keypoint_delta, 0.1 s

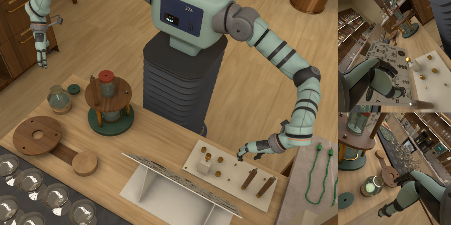R -447 883 937, 0 100 0, 3 0 -100, 75, tips 13 -4 104, 18 83 106, 3 83 105. L 350 886 504, -1 100 0, 100 1 0, 38, tips 13 -14 104, 18 -65 105, 4 -65 105. Base. Camera 1115, 6 79 61, 100 -8 0

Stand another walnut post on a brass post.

R500500500500500504500500495t500500500m500500500 L532521486498498502507500499t500500500m500501500 B500500500
